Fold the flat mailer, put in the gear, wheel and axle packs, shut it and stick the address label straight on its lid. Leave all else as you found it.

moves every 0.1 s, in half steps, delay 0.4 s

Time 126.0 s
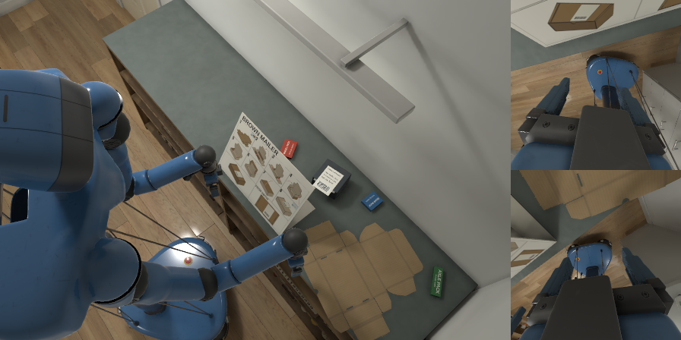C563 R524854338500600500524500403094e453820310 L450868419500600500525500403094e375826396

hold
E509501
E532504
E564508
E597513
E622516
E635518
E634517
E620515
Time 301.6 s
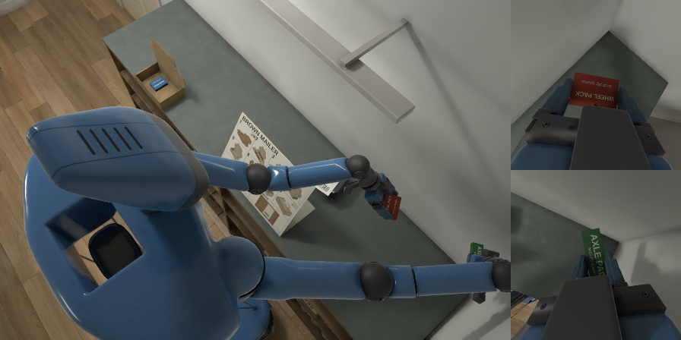C563 R663812328522589539595490470034e570770305 L608823377561574473467494406084e492794391

B497539499
B496543500
B496547500
B496552499
B496555499
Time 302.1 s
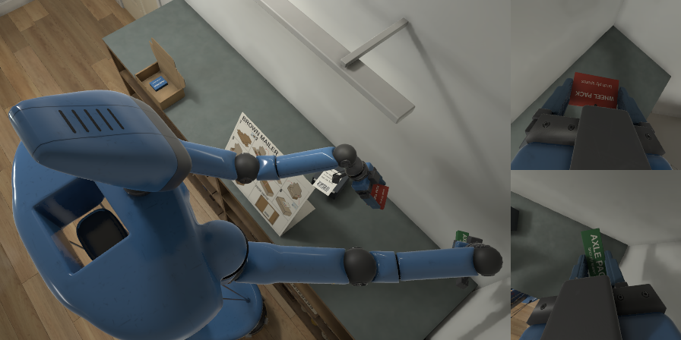C563 R651812340522589539595490470034e558770318 L597823389562574473466494406084e480794403

B495559500
B495562500
B495564499
B494566499
B494569500
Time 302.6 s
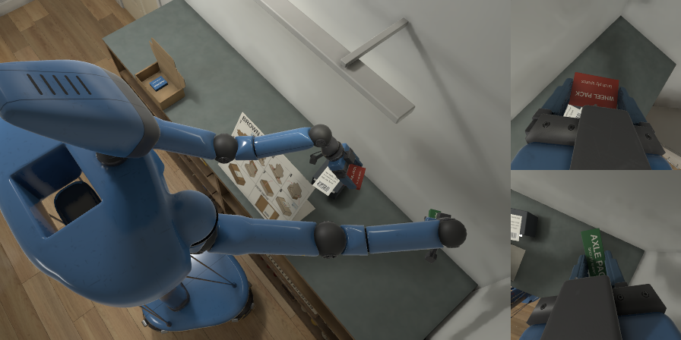C563 R632812360522589539595490470034e537770339 L578823410561574473466494406084e460794425

B494570500
B495571499
B495571499
B494572499
B494572499
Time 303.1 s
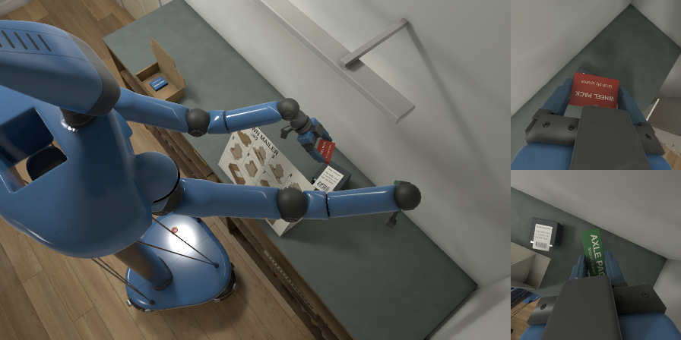C563 R606812387522589539595490470034e511770366 L552823436561574473466494406084e434794452

B494571499
B494570500
B494569500
B495568499
L500500500 B495565499
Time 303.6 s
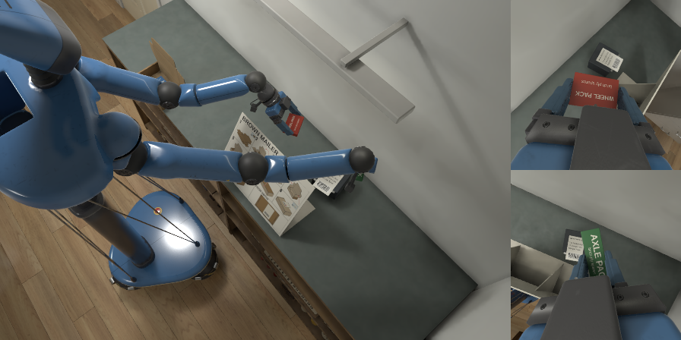C563 R579811416522589539595490470034e484770395 L525823465561574473466494406084e407794481

B495562500
B495560500
B495556499
B496553499
R500500497 B496549500
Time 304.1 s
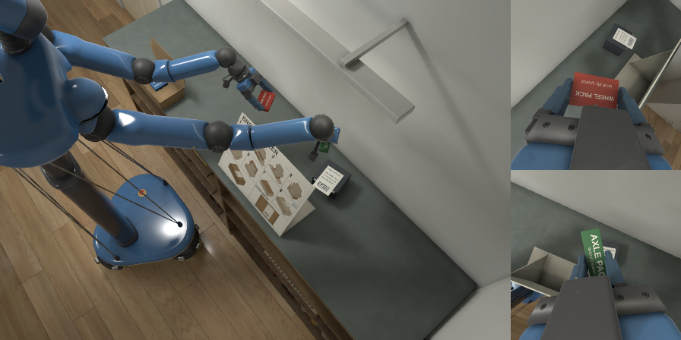C563 R552811443522589539595490469034e458770422 L499823493561574473466494406084e382794508

B496545500
B497540500
B497536499
B497531499
B498526500
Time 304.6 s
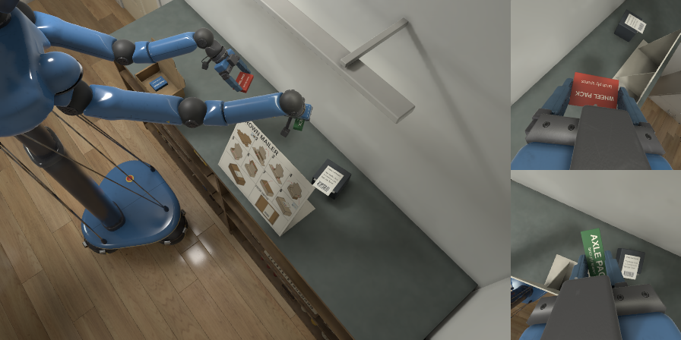C563 R532811465522589539595490469034e438771443 L478823515561574473465494406084e362794530

B499520500
B499515500
B499510500
B499505500
hold
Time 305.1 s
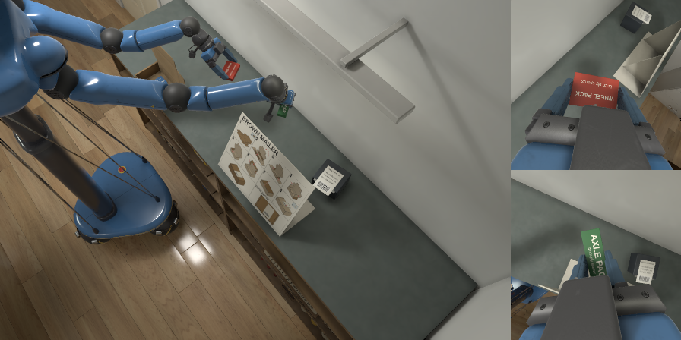C563 R520811478522589539595490469034e427771455 L466823528561574472465494406084e351794542

hold
hold
hold
hold
R474504513500502500500 L472504503500494500500
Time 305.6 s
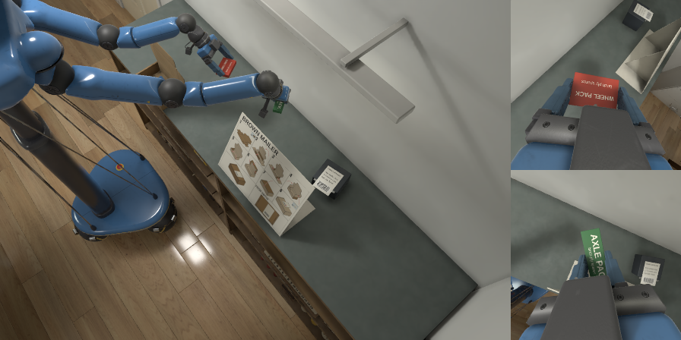C563 R517811480522589539595490469034e425771457 L464823530561574472465494406084e349794543

R451510523500504500500 L448508502500490500500
R440516524500504500500 L436510500500488500500
R429516528502504501500 L424510499501486498500
R416520535502506501500 L409516499503482500500
R409522540502506501500 L403518500502480501500
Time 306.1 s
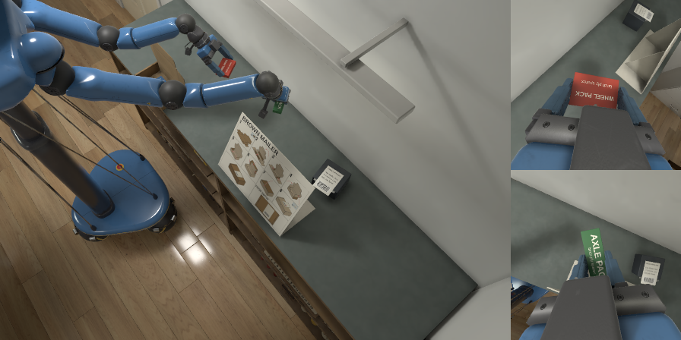C563 R514812482523590538594490468034e422781458 L460824530562574474468494405084e344801543

R409522540500506503500 L402516501500480500500
R411524542500506503500 L402518501500480500500
R411524542502506501500 L402518501502482501500
R409524540502506501500 L402518501502480501500
R409524540500506503500 L403518500502480501500
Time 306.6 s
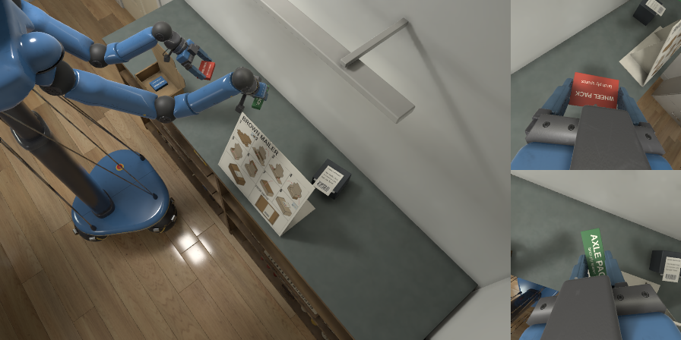C563 R493818491524589538592490463034e407805463 L437827530565574485483495402084e325821540

R409524540500506503500 L403520503502480501500
R412522540502506501500 L407522508502480501500
R413528536500508503500 L418530519502478501500
R415536530500510503500 L431540532502474501500
R419546522502514501500 L444552548502470501500
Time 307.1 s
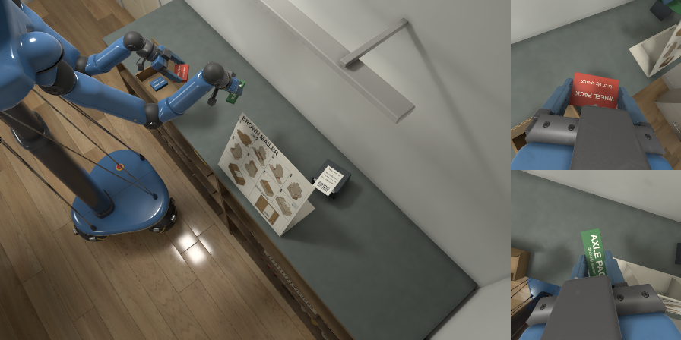C563 R469824502526589537590491457034e389821468 L410832531567574498502496400084e302833538

R422556515503516502500 L454558558502470501500
R423560510502518504500 L456562562503468500500
R424560509502518504500 L457562563503468500500
R424560509502518504500 L459562562502468501500
R421560509502518504500 L457562563502468501500
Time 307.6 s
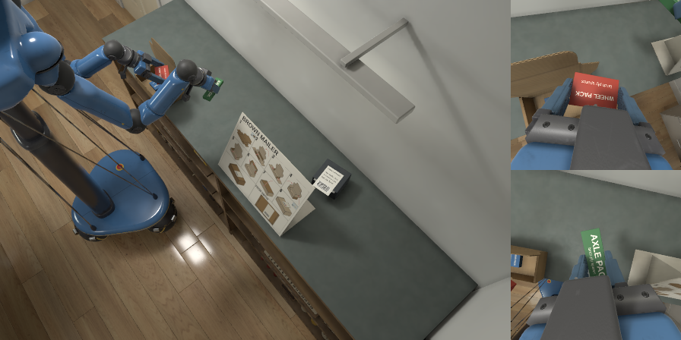C563 R445834510529589535585493448034e367833468 L391844540564575515526497404084e282838540

R423560510502518504500 L457562560503470500500
R424562509503518502500 L461564556503472500500
R424562509503518502500 L473574537502480501500
R425560507502518504500 L486586517500490500500
R451538504500512503500 L496578505
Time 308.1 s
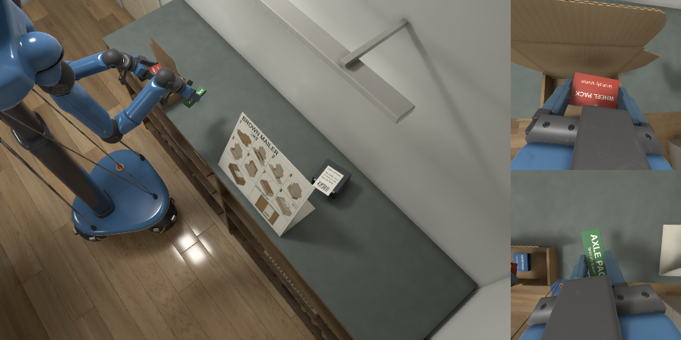C563 R423851513532590531574497433034e342838460 L379861558556575535554499416084e268839541

R483514502500504500500 L500558500500500500508
L501532498
hold
hold
R498498499
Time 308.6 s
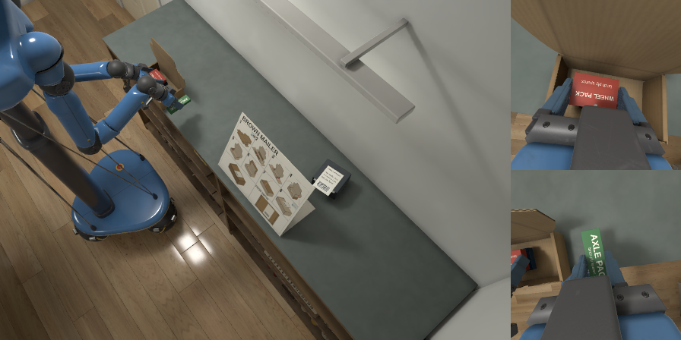C563 R406865515534590527564499423034e329838450 L374882565552574543564499423084e264838541

hold
hold
hold
hold
hold
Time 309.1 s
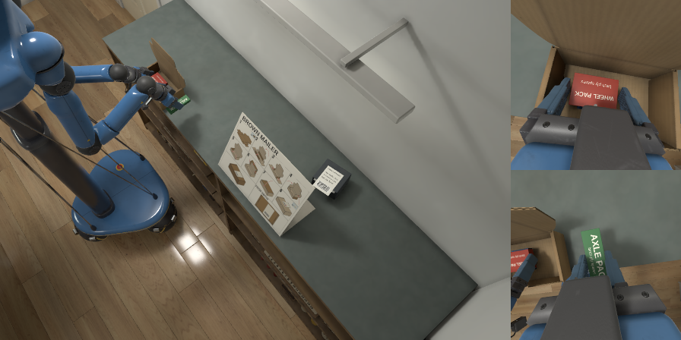C563 R406865515534590527564499423034e329838450 L374884564552574542564499423092e264838541

L500500500
hold
L501500498
hold
L500500500
hold
R493500512 L500484500
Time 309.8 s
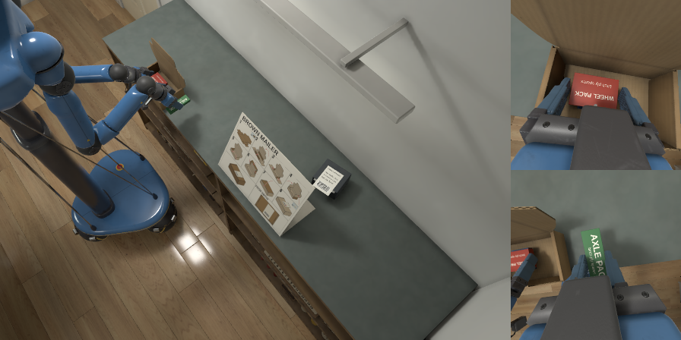C563 R406865515534590527564499423034e329838450 L374884564552574542564499423092e264838541

R475504539500502500500 L500444500
R460506560 L495420506500504500500
R457506568502502501500 L484430520501510498500
R457504568 L470456540500518497500
R455506566 L457480558498526496500
R455508566 L448494569498532493500
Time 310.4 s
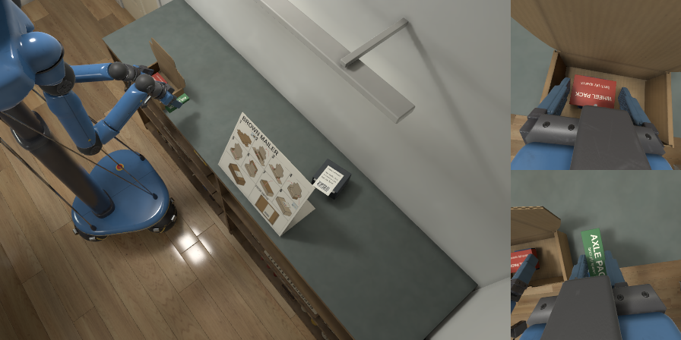C563 R403866521534590527563499423034e331838450 L375876564552574542564499423092e264838541

R457512560 L447500570499534492500
R463520553 L448500569501534493500
R477540535 L455498564501534493500
R491560518 L465496554501534493497
R497570508 L483492538501534493500
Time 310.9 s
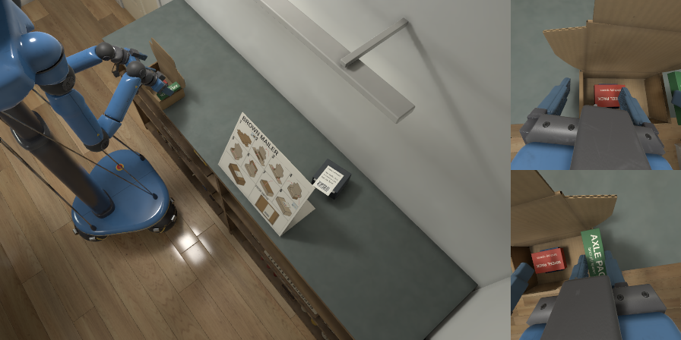C563 R391868540534590527563500422034e337839456 L364868579563572528544496410092e252836533

R499568502 L498490522499536494500
R498552499 L506488512499536494500
R498534499500500500507 L508488506499530494500
R500516500 L506492502498516496497
hold
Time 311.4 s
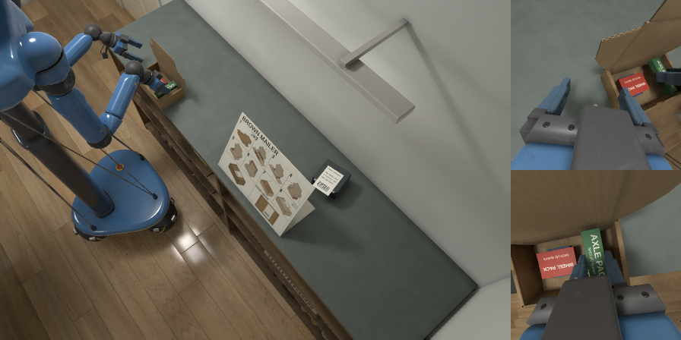C563 R386883547534590527563500422034e337839457 L355867593574567505513493401092e262838530

L498500499500500500497
L498500499
L500500500500500500497
hold
L500500500500500500497
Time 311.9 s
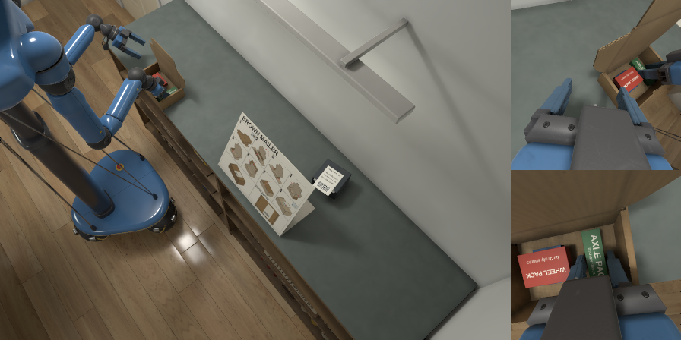C563 R386889547534590527563500422041e337839456 L356865594576565491495492400083e266838535

hold
R498486499 L502498501500504500497
R498446499 L506492502500518497500
R501414496 L509488505499530494497
R512412489503494500500 L511488509499534492500
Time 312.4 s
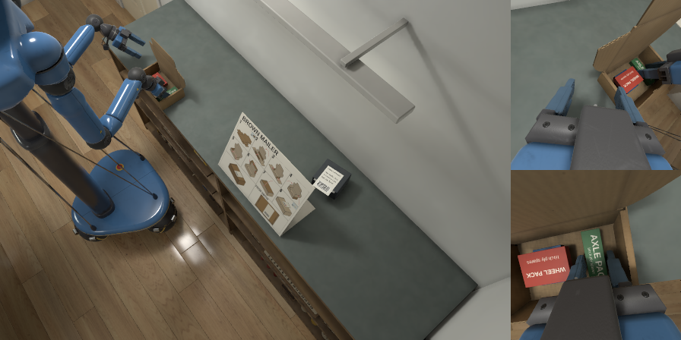C563 R386889547534590527563500422041e337839456 L356865594576565491495492400077e266838535

R523430480506486499497 L514488508498536493497
R543456468510478500500 L512486507499536494500
R560474460513470500500 L511484506499534494497
R563482456514466498500 L512486504498534493500
R562482457515466497497 L512486504499536492497
